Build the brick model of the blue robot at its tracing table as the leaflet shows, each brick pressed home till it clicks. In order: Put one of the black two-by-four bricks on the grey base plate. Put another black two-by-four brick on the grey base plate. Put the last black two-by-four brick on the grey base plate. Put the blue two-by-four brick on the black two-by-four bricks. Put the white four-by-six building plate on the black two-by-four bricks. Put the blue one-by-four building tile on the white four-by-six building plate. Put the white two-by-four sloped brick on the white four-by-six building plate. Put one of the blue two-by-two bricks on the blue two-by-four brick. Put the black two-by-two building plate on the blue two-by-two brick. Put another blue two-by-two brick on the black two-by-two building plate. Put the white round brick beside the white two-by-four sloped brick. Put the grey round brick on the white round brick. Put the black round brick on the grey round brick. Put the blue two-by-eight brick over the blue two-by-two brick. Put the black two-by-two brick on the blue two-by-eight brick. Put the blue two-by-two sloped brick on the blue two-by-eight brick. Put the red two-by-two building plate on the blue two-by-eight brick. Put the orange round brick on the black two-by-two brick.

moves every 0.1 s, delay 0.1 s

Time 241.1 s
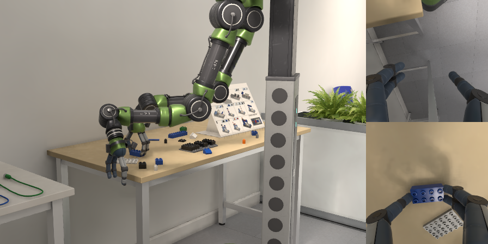C510 R445624771500600500581500441057t500464644i512538646m488538646e538560797 L437626668500600500553500415088t500553645i512448646m488448646e512565703

R548463522
R564468529500501500500
R573473533500502500500
R578479536500502499500
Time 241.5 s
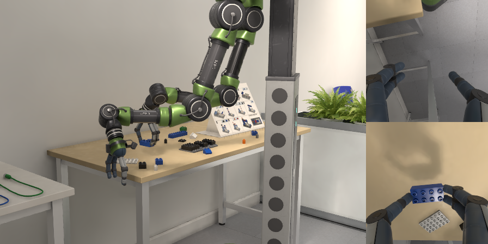C510 R459613777499600500580500440057t500464644i512538646m488538646e550565802 L437626668500600500553500415088t500553645i512448646m488448646e512565703

R580483537500503499500
R581488538500503499500
R582492538500504499500
R580501537500504499500
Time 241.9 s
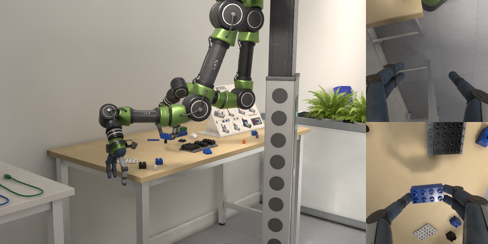C510 R486608789499600499578500438057t500464644i512538646m488538646e577570815 L437626668500600500553500415088t500553645i512448646m488448646e512565703

R575510534500504499500
R558521527500503499500
R538526518
R520522509
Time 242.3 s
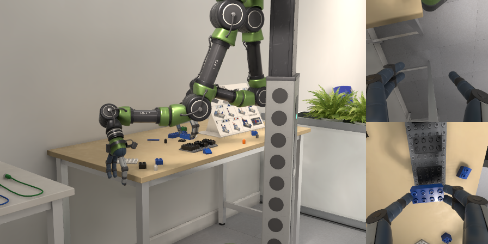C510 R505612797500600499576499435057t500464644i512538646m488538646e594568823 L437626668500600500553500415088t500553645i512448646m488448646e512565703

R509514504501501499500
hold
hold
R502500500500500500500
